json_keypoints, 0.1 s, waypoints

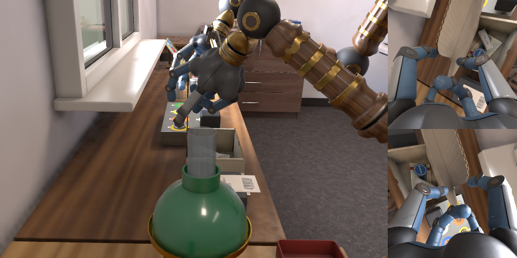R 689 -106 209, 29 51 -81, 74 -65 -14, 58, tips 0 -28 179, 59 0 179, 0 50 179, 26 0 113. L 615 123 211, 53 -24 -81, -22 -97 14, 58, tips 0 27 179, 59 0 179, 0 -50 179, 26 0 113. Base. Camera 367 916 494, 27 -89 -37, -95 -30 2
{"right": {"points": [654.1, -166.9, 306.8, 659.6, -80.6, 214.8, 717.8, -131.7, 203.6], "thumb": [0.0, -27.7, 179.0], "index": [59.3, 0.0, 178.8], "middle": [0.1, 50.2, 178.6], "ring": [25.9, 0.0, 113.4]}, "left": {"points": [551.1, 150.9, 308.5, 606.5, 85.1, 216.2, 623.2, 160.3, 205.4], "thumb": [0.0, 27.4, 179.1], "index": [59.3, 0.0, 178.9], "middle": [-0.4, -50.0, 179.0], "ring": [26.2, 0.0, 112.8]}, "base": [0.0, 0.0, 0.000]}

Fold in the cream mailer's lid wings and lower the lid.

{"right": {"points": [650.5, -153.1, 298.1, 657.8, -67.1, 205.8, 714.4, -120.5, 194.1], "thumb": [0.0, -27.5, 179.0], "index": [59.3, 0.0, 178.7], "middle": [-0.7, 50.7, 178.5], "ring": [25.4, 0.0, 112.7]}, "left": {"points": [556.0, 138.3, 299.9, 612.7, 74.1, 207.4, 626.6, 149.4, 196.0], "thumb": [0.0, 27.2, 179.0], "index": [59.5, 0.0, 178.9], "middle": [-0.4, -50.1, 178.9], "ring": [26.3, 0.0, 112.8]}, "base": [-0.4, 0.0, 0.000]}
